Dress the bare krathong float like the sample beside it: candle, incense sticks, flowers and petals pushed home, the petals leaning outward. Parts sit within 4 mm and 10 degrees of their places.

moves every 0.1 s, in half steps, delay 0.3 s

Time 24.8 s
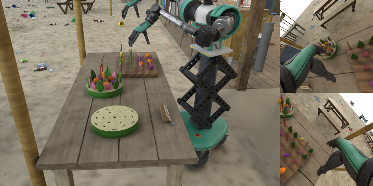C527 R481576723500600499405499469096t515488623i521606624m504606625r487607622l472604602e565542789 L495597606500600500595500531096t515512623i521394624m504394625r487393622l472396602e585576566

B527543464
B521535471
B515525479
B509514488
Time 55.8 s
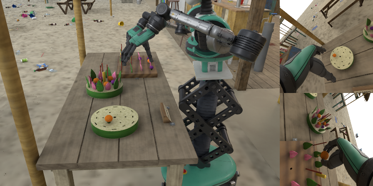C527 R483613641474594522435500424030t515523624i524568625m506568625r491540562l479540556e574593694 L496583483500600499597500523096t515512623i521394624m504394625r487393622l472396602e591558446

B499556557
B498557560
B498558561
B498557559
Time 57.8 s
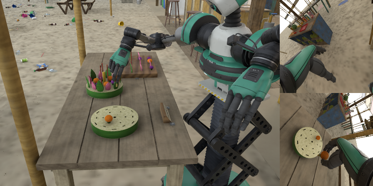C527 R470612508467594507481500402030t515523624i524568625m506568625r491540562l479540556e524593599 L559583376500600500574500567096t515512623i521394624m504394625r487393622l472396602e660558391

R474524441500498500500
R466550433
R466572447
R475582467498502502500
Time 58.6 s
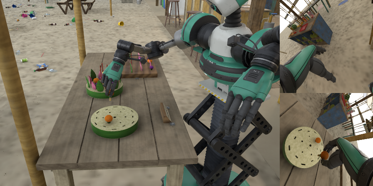C527 R463627494467594507481501402030t515523624i524568625m506568625r491540562l479540556e519603586 L559584376500600500574500567096t515512623i521394624m504394625r487393622l472396602e660558390

hold
hold
hold
hold
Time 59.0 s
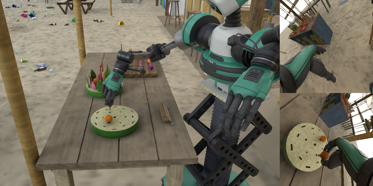C527 R462638494467594507481500402030t515523624i524568625m506568625r491540562l479540556e522606586 L559583376500600500574500567096t515512623i521394624m504394625r487393622l472396602e660558391

R500500500
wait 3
R502504498502500494500
R502508496504498490500
R500508496
R496508498500500498500
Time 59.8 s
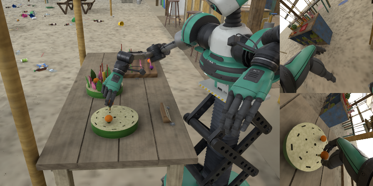C527 R462638494467594507481500402030t515523624i524568625m506568625r491540562l479540556e522606586 L559583376500600500574500567096t515512623i521394624m504394625r487393622l472396602e660558390

R496506500
R496506500
R494506498
R494508498
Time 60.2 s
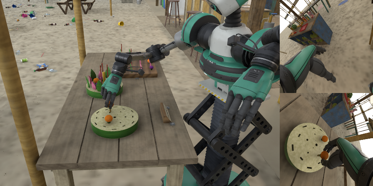C527 R462640493471595508481503402030t515523624i524568625m506568625r491540562l479540556e521607584 L559584376500600500574500567096t515512623i521394624m504394625r487393622l472396602e660558390

R498510498
R502512500
R502514502
R502514502
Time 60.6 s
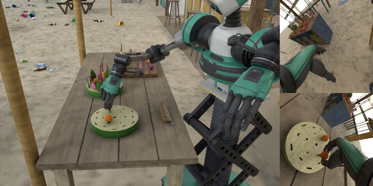C527 R461641493471595508481502402030t515523624i524568625m506568625r491540562l479540556e521607583 L559584376500600500574500567096t515512623i521394624m504394625r487393622l472396602e660558391

R502514500
R502512500
R500508500
hold
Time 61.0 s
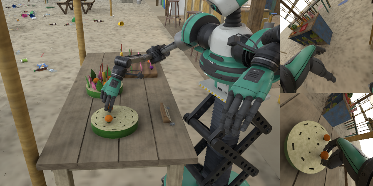C527 R461644493471595508481502402030t515523624i524568625m506568625r491540562l479540556e521608584 L559583376500600500574500567096t515512623i521394624m504394625r487393622l472396602e660558391

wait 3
R500498502t500502500i500499500m500499500
Rt499500500i500499500m500499500
R500498500t500499500i500501500m500501500
Rt500498500i500502500m500502500
Rt500497500i500503500m500503500
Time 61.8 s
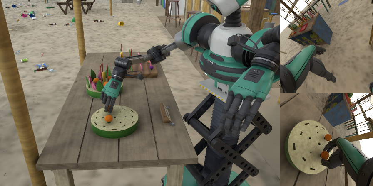C527 R462646493471595508481502402030t515523624i524568626m506568625r491540562l479540556e522609584 L559584376500600500574500567096t515512623i521394624m504394625r487393622l472396602e660558390

Rt500497500i500503500m500503500
Rt500496500i500506500m500506500r500500502l500500502
Rl500499502
Rm500504500l500499503
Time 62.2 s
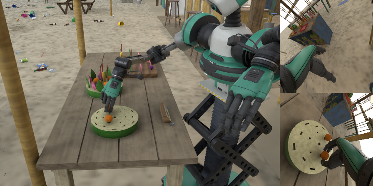C527 R462645493471595508481502402035t515521624i524571626m506570625r491540562l479540556e522609584 L559583376500600500574500567096t515512623i521394624m504394625r487393622l472396602e660558390

R500494500r500500502l500500502
R500476500l500500502
R502454504500498500500r500500502
R507434516500490500500
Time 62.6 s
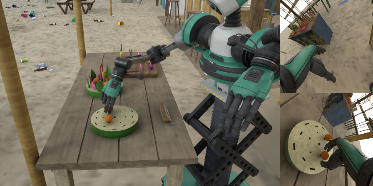C527 R462645493471595508481502402043t514518624i524576626m507576625r491540564l479539558e522609584 L559583376500600500574500567096t515512623i521394624m504394625r487393622l472396602e660558391

R513426528500478500500
R519432541500470502500
R522446547500464500500
R524458551500462500500
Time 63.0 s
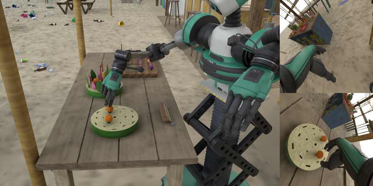C527 R462635495470595506486502401044t514517624i524576626m507576625r491540566l479539560e521606585 L559584376500600500574500567096t515512623i521394624m504394625r487393622l472396602e660558391

R522468551500462500500t501498500i500502500m500502500
R522474551500462500500
R522476551500462498500t500498500
R522480551500462498500t500499500
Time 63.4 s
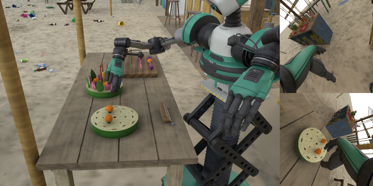C527 R467623505468595498512502401044t515517624i524576626m507576625r491540566l479539560e522598594 L559583376500600500574500567096t515512623i521394624m504394625r487393622l472396602e660558391

R520484547500466500500
R511490528500478500500
R504496510
hold
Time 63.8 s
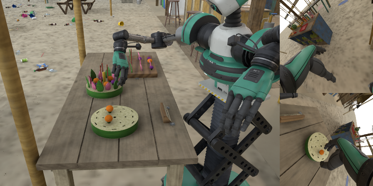C527 R472618515469595489538501408048t515515624i524578626m507578625r491540566l479539560e526592601 L559583376500600500574500567096t515512623i521394624m504394625r487393622l472396602e660558391

R500500500
hold
B500496495
B500487487
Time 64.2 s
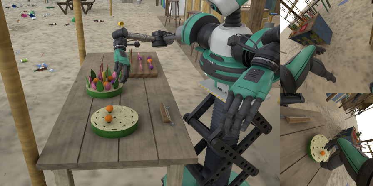C527 R473617517470595487544501410048t515515624i524578626m507578625r491540566l479539560e527590603 L559584376500600500574500567096t515512623i521394624m504394625r487393622l472396602e660558391

B499477477
B498469468
B497461459
B497454453
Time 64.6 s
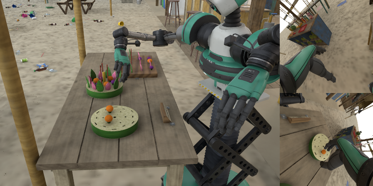C527 R472617522470595488542502409048t515515624i524578626m507578625r491540566l479539560e528590606 L555584379500600500576500565096t515512623i521394624m504394625r487393622l472396602e657558392

B496449447
B496446443
B495443440
B495442439
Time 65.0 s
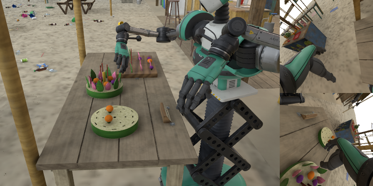C527 R470617556469595492530502405048t515515624i524578626m507578625r491540566l479539560e536590629 L535584404500600500583500555096t515512623i521394624m504394625r487393622l472396602e640558401

B495442439
B496444441
B496448445
B496453451
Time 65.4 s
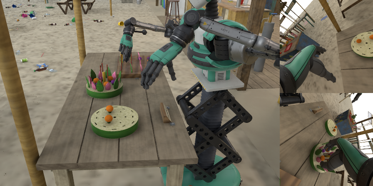C527 R475617602468595497512501401048t515515624i524578626m507578625r491540566l479539560e553590662 L512584441500600500592500539096t515512623i521394624m504394625r487393622l472396602e615558419

B497459457
B498467465
B499475473
B499484483
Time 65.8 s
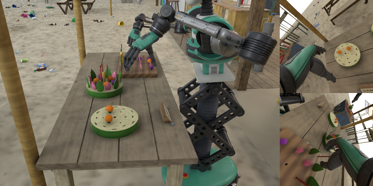C527 R487618642468595502497501400048t515515624i524578626m507578625r491540566l479539560e574590689 L498583477500600499597500525096t515512623i521394624m504394625r487393622l472396602e595558440

B500493492
hold
hold
hold
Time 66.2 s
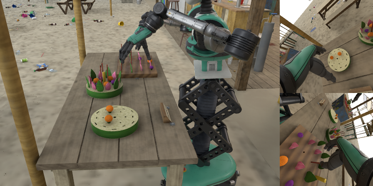C527 R494618659468595504490501401048t515515624i524578626m507578625r491540566l479539560e586590702 L493583494500600499598500518096t515512623i521394624m504394625r487393622l472396602e586558452

hold
hold
R517494515500486500500
R535488527500470500500
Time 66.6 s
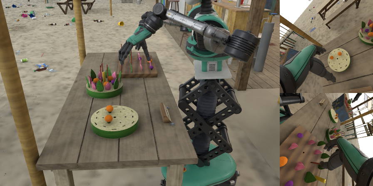C527 R494617658468595505490502401048t515515624i524578626m507578625r491540566l479539560e586590702 L493584493500600500598500518096t515512623i521394624m504394625r487393622l472396602e586558452

R545488534500464500500
R545492536498462500500
R545498536498462500500
R543504536500462500500
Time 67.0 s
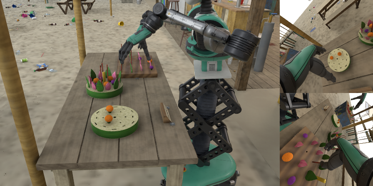C527 R499616662467594500503501400048t515515624i524578626m507578625r491540566l479539560e588588703 L493584493500600500598500518096t515512623i521394624m504394625r487393622l472396602e586558452

R543516536500462500500
R543528534498462500500
R541552532498466498500
R535574527500470498500
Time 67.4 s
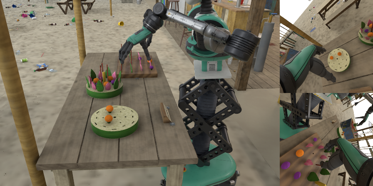C527 R508616669467594491530501405048t515515624i524578626m507578625r491540566l479539560e593584704 L493583493500600500598500518096t515512623i521394624m504394625r487393622l472396602e586558452

R523582517500480500500
R512576508500490500500
R506558502
R502542500500498500500
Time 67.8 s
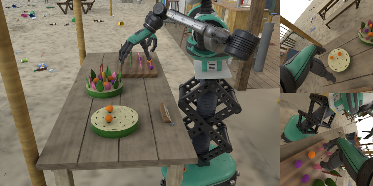C527 R516628675471594482552500415048t515515624i524578626m507578625r491540566l479539560e596583705 L493583493500600500598500518096t515512623i521394624m504394625r487393622l472396602e586558452

R500524500
hold
hold
hold
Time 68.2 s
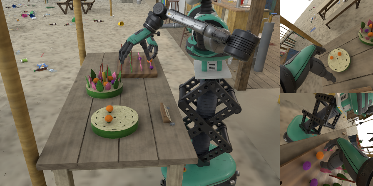C527 R517640675471594481555500416048t515515624i524578626m507578625r491540566l479539560e596587704 L493583493500600500598500518096t515512623i521394624m504394625r487393622l472396602e586558452

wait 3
R496506496
R494514494502502500500
R494522496e496506498
R498526500t500503500i500497500m500497500
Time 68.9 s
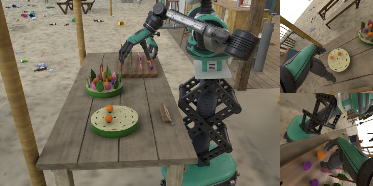C527 R517640675471594481555500416048t515515624i524578626m507578625r491540566l479539560e596588703 L493583493500600500598500518096t515512623i521394624m504394625r487393622l472396602e586558452

R500524500t500504500i500498500m500498500
R502520500t500504500i500498500r499500498l500500498
R500510500t500500499r499500500l501500500
Rt500503499i500497499m500497499r500500499l500500499
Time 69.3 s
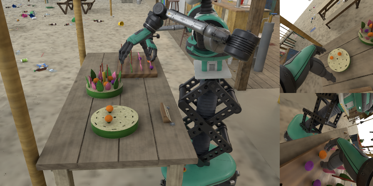C527 R516645675471594482554501416045t515517625i524577626m507577625r491540566l479539560e595590703 L493583493500600500598500518096t515512623i521394624m504394625r487393622l472396602e586557452

Rt500501500i500498500m500498500r500500501l500500501
Rt500503500i500498500l501500500
Rt500500501m500499500l500500501
Rt500504500i500495500m500495500
Ri500495500
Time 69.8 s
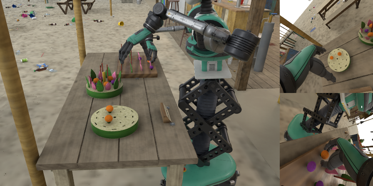C527 R516647675471594482554501416039t515520624i524574625m507574625r490540566l479539559e595591702 L493583493500600500598500518096t515512623i521394624m504394625r487393622l472396602e586557452

Rt500505500i500495500m500495500
Rt500504500i500495500m500495500
Rt500499500i500499500m500495500
Rt500503499i500498499m500499499r500500499l501500499
Rr500500498l501500498
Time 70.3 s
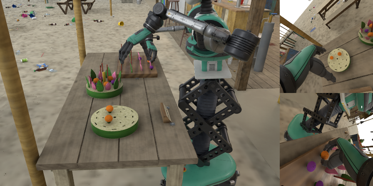C527 R516647675471594482554501416031t515524624i524569626m506570625r490540566l478539560e595591702 L493583493500600500598500518096t515512623i521394624m504394625r487393622l472396602e586557452

Rr500500497l501500497
hold
Rr500501498l500501498
hold
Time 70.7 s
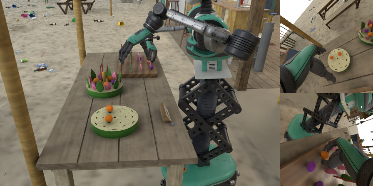C527 R516647675471594482554501416030t515524624i524568625m507569625r490540565l479539559e595591702 L493583493500600500598500518096t515512623i521394624m504394625r487393622l472396602e586557452

R500498500
R500486500
R500472500
R500460500
R500452498
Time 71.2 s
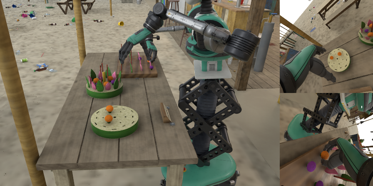C527 R516647675471594482554501416030t515524624i524568625m507569625r490541562l479540556e595591702 L493583493500600500598500518096t515512623i521394624m504394625r487393622l472396602e586557452

R492432490500504500500
R483416479500508500500
R467412465500514500500
R454420450500518500500
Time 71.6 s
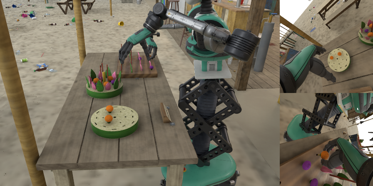C527 R516639675471594482554501416030t515524624i524568625m507569625r490541562l479540556e596588703 L493583493500600500598500518096t515512623i521394624m504394625r487393622l472396602e586557452

R440434440500524500500
R434446434500526500500
R442460436498524502500
R458474446498520502500
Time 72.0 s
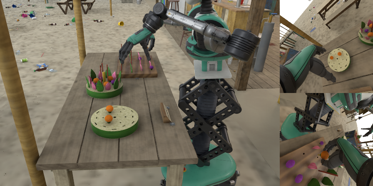C527 R510622668469594485546501411030t515524624i524568625m507569625r490541562l479540556e590589703 L493583493500600500598500518096t515512623i521394624m504394625r487393622l472396602e586557452

R477488469
hold
hold
hold
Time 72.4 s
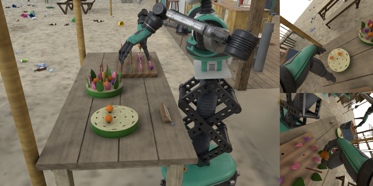C527 R498613655468594490530500405030t515524624i524568625m507569625r490541562l479540556e578594699 L493584493500600500598500518096t515512623i521394624m504394625r487393622l472396602e586557452

hold
R500498500
B500503502
B500509509
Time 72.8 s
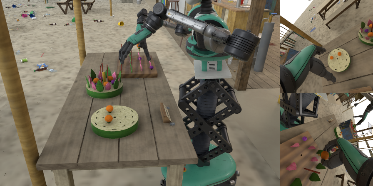C527 R497612654467594490529500404030t515524624i524568625m507569625r490541562l479540556e577595698 L493583493500600500598500518096t515512623i521394624m504394625r487393622l472396602e586557452

B500518519
B500527529
B500535538
B499543546
R500498496502502500500 B499549552
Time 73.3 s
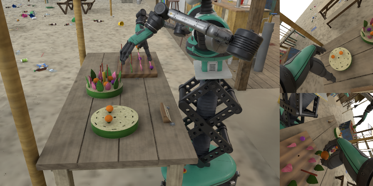C527 R494613648467594489532499405030t515524624i524568625m507569625r490541562l479540556e573595694 L495583488500600499598500520096t515512623i521394624m504394625r487393622l472396602e589557448

B499553557
B498556561
B498559563
B498559564
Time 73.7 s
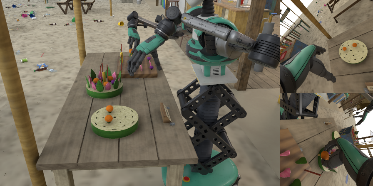C527 R483612616469594485543500410030t515524624i524568625m507569625r490541562l479540556e555595673 L505583458500600499594500533096t515512623i521394624m504394625r487393622l472396602e603557431

B498557562
Rt501503500r500500499 B498554559
B499550554
B499544548
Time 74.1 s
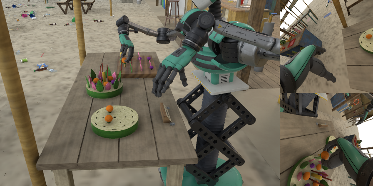C527 R475612570472594480559500419030t515524624i524568625m507569625r490541562l479540556e536595639 L526584418500600500587500550096t515512623i521394624m504394625r487393622l472396602e627557410

B499537540
B500529531
B500520522
B500511512
